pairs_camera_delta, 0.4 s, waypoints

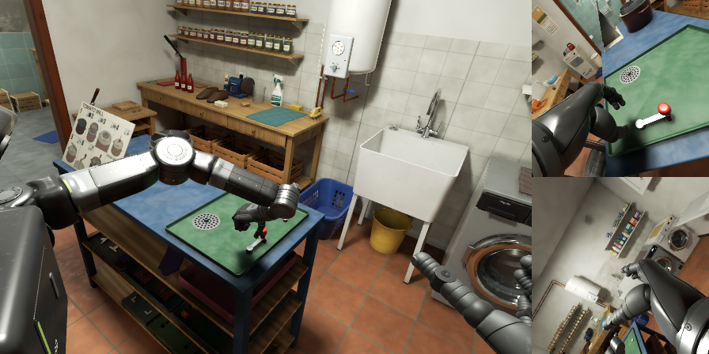R 202 79 286, -9 -62 78, 99 1 12, 96, tips 15 -12 123, 21 106 124, 4 106 125, -13 107 122, -28 104 102. L -53 169 982, -12 79 60, 84 41 -37, 40, tips 15 -20 124, 24 -74 126, 7 -75 125, -10 -40 66, -21 -39 60. Base. Camera 1591, 8 -87 -48

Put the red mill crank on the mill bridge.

R: position x=+4 y=-2 z=+6 rotation rx=-0.3 ry=-0.1 rz=+0.1 | L: position x=+2 y=+1 z=+5 rotation rx=-0.4 ry=-0.1 rz=+0.1 grip=+1 thumb thumb_x=+0 thumb_y=+0 thumb_z=+0 ring ring_x=+0 ring_y=+0 ring_z=+0 little little_x=+0 little_y=+0 little_z=+0 | base forward=+1 left=+1 turn_left=+0.0
